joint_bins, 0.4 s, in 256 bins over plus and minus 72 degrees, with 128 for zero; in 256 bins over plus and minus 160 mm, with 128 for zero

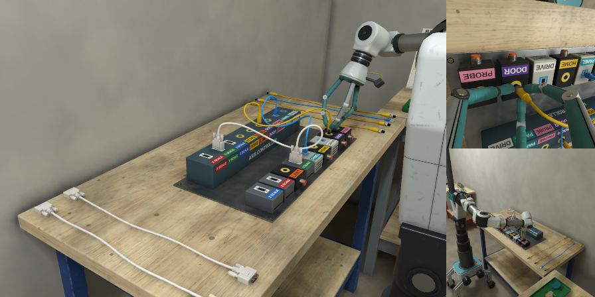R joints 102 101 -112 82 -65 76 95, 387 -568 77, 19 38 -90, 46 78 42, 16, tips 0 -19 200, 12 6 201, -10 7 201. Torso joints 368. Base. Camera -21 609 532, 53 -74 -41, -82 -58 0

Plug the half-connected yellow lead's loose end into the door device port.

127 127 129 129 125 128 130 2 128 128 128 128 128 128 128 128 128 128 128 128 128
